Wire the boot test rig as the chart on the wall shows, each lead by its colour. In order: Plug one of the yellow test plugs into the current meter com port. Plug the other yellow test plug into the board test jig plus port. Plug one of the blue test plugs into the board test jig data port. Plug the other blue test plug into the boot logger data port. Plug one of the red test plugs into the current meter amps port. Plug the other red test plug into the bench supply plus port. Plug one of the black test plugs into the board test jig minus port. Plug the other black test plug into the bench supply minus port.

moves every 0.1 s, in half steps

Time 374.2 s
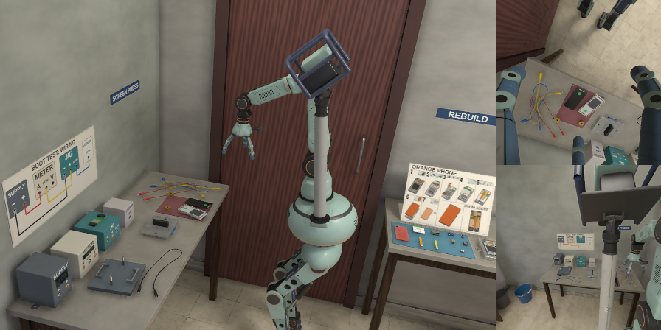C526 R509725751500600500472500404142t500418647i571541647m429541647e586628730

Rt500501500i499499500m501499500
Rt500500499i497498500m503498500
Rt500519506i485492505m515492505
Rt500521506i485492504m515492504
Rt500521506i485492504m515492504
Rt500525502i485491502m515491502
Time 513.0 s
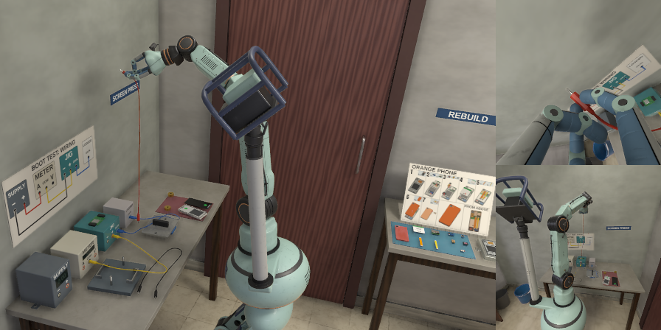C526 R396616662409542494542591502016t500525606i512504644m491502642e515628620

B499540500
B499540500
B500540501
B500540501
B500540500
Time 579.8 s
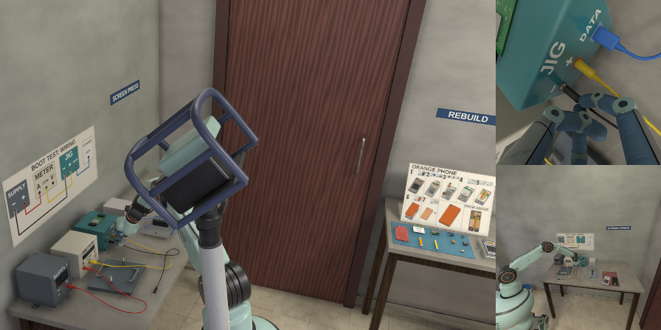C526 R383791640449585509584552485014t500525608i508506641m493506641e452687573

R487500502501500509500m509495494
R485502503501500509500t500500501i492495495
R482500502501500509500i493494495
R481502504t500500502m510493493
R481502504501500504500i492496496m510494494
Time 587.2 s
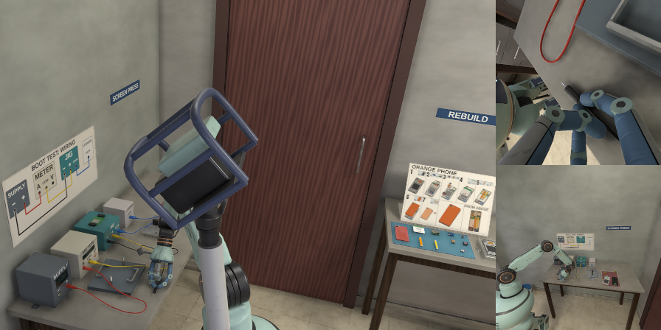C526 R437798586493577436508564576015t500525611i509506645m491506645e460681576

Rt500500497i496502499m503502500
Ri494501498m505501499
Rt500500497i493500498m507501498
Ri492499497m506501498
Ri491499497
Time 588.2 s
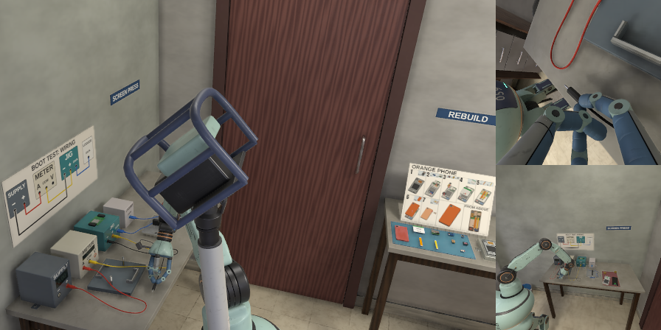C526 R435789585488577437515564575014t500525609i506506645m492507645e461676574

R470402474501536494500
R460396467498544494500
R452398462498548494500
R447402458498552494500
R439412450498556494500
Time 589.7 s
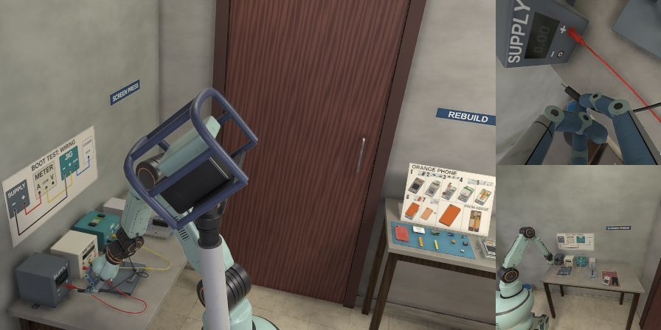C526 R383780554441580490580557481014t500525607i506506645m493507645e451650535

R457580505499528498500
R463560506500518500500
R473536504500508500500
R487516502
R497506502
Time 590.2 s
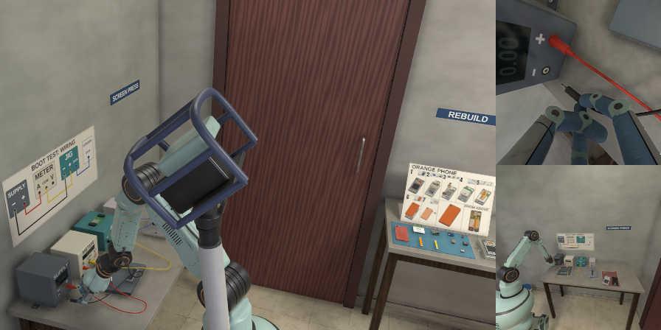C526 R376791554441581496578556472014t500525607i506506645m493507645e440660537

hold
hold
R489496505
R478492510
R475492513
R476492511
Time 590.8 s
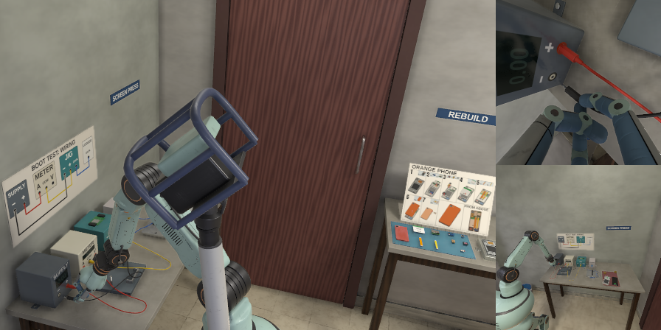C526 R372790556441581496578556472014t500525607i506507645m493507645e440661537

R486494507
hold
R500500500
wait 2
R497500499
R493500500
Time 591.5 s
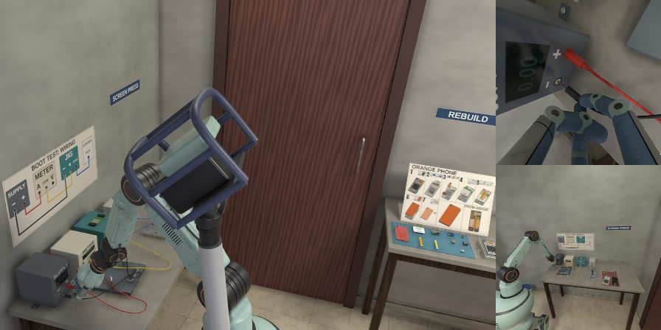C526 R370789557441581496578556472014t500525607i506507645m493507645e439661537

R491500501
R489500502
R489500502
R491500501
R494500499
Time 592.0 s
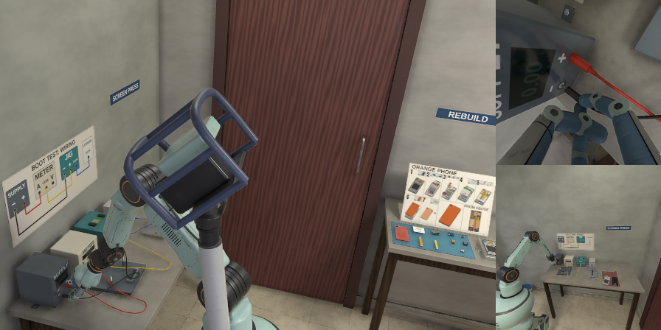C526 R367789558441581496578556472014t500525607i506507645m493507645e438662537

Rt500500502
Rt500499500
Rt500500499
R498500501501500502500
R494500502501500504500
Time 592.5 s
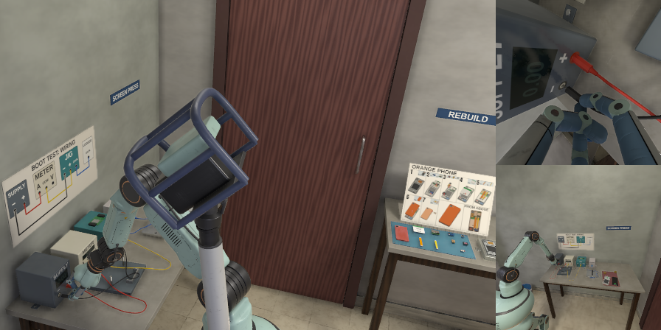C526 R367789558440580497578557472014t500525606i506507645m493508645e438662537

R490500500502502506500
R488500501502502506500
R487502502502502506500
R487502502502502506500
R485502503502500506500t500500503
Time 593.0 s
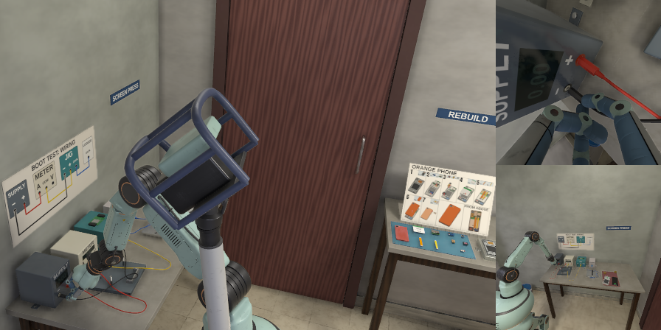C526 R365789558436577498574561472018t500525606i507510646m493511646e437663537

R482502502501500504500m507495496
R479502505501502504500t500499500i492494496m508494496
R476504504501502504500i492492495m508492495
R475504505t500500498i492493495m508493496
R472504505
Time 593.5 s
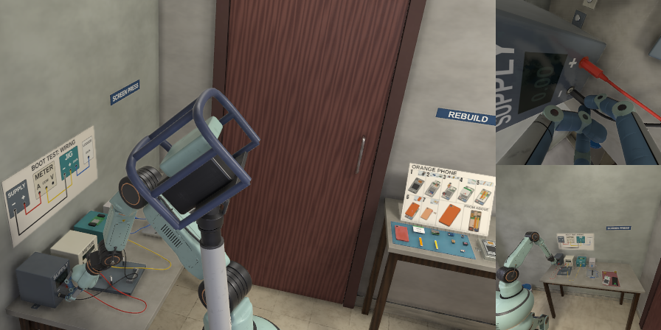C526 R363789558435576499573562472023t500525607i507514646m492515646e437664537

R470504506
R496504501500500500500
R497506499499500503500
Rt500500502i491492495m508492496
Rt500500503i491494496
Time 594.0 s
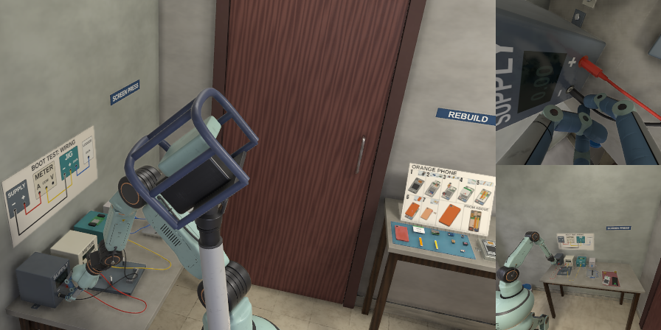C526 R364789558435576498573562472021t500525607i508512646m492513646e437663537

Rt500500503m508494496
Rt500500503
hold
R489502502502500503500i491494495m509494496
R486500505
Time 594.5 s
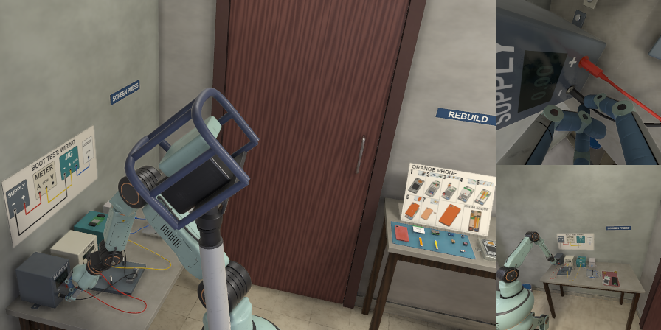C526 R364789558435576499573562472022t500525611i507513646m492514646e437663537

R482500505499500503500
R479500505
R475502505
R473502506
R470502506
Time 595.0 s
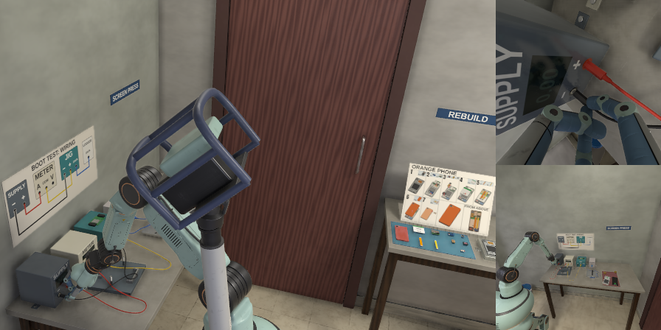C526 R363788558435576498573562472028t500525611i508518646m492519647e437664537

R467504505
R466504507
R464506508
R464506508
R473510506m510489496
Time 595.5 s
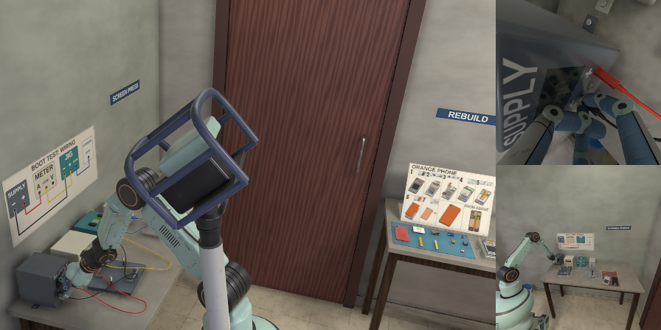C526 R358788559435576498573562472021t500526610i509511646m490511647e436665537

R497504502
R503504501
R506504501t500499502
R509504499t500500501i489498495
R513504498m511500496
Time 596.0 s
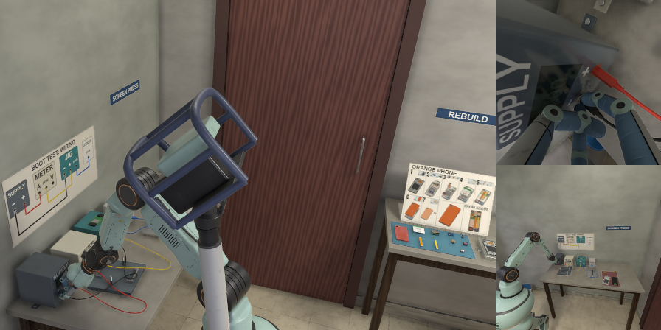C526 R359788559434575499572563472018t500525612i509508646m490508647e436665537

R513504498t500500499
R515502497m511503496
R516502499
R513502498
hold
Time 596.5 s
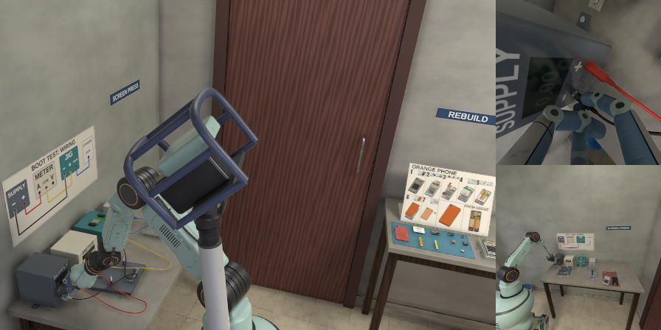C526 R362789558434575499572564472017t500525611i509507646m490507647e436664537

hold
hold
Rt500500498i506503500m494503500
hold
Rt500500499i506503499m494503499
Rt500500501i506504499m494504499
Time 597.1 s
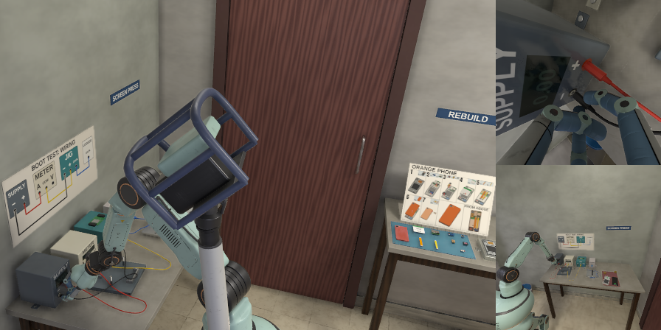C526 R362789558434575499572563472024t500525609i514510646m485510647e437664537

Rt500500502i505502500m496502500
hold
R500500500i502499502m499499501
hold
hold
hold
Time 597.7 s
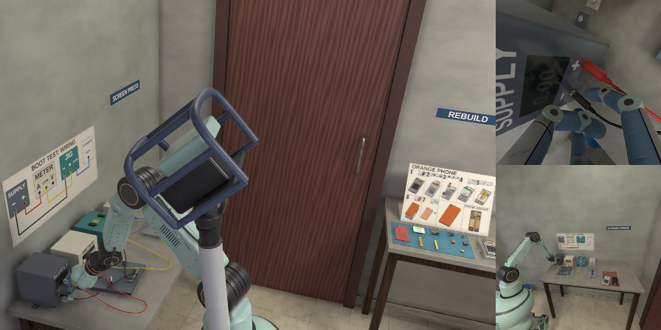C526 R362789558434575499572563472029t500525611i518511647m482510647e437664537

hold
R504504495505502504500
R510506493511502509500
R514508493513502513500
R516508491515502514500
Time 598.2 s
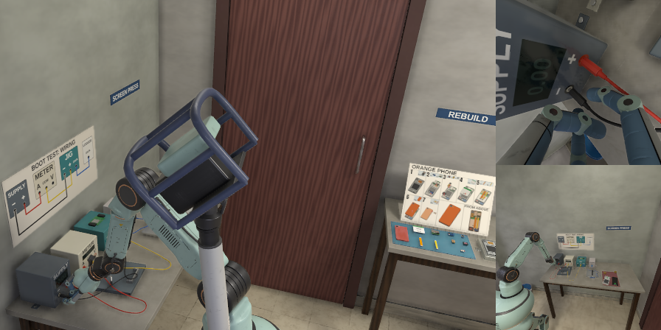C526 R364790557429570505567570476029t500525611i518511647m482510647e436665537

R513508491515502514500
R512508492512502511500
R508504497509502506500
hold
R500500500
